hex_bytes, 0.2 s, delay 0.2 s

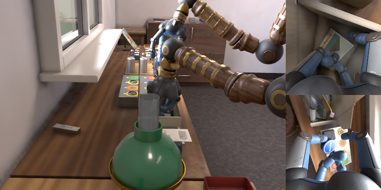R 86 284 1165, -39 88 -29, -60 0 80, 47, tips 0 -40 177, 47 0 179, -28 26 185, 26 0 113. L 70 475 961, -14 99 8, 46 0 89, 160, tips 0 74 177, -14 0 153, 0 -106 179, 26 0 113. Base. Camera 494, 1 37 93, 100 -2 0

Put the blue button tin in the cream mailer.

800800800800800800D5A80080080080080080080080080080080080080D8176B78008008003008008097F2800800800800800800800800800800800800
